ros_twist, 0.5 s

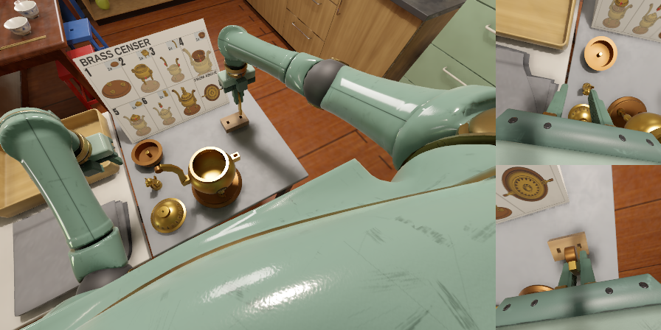R 583 -238 112, 0 -1 -100, 2 -100 1, 8. L 468 193 185, 26 0 -97, 0 -100 0, 38. Base. Camera 96 -28 656, 39 -20 -90, -45 -89 0

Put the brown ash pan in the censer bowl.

right_twist: {linear: {x: 0.001, y: 0.000, z: 0.021}, angular: {x: 0.01, y: 0.01, z: 0.00}}
right_gripper: {position: 0.000}
left_twist: {linear: {x: 0.000, y: 0.000, z: 0.000}, angular: {x: 0.00, y: 0.00, z: 0.00}}
left_gripper: {position: 0.038}
cmd_vel: {linear: {x: 0.000, y: 0.000}, angular: {z: 0.000}}
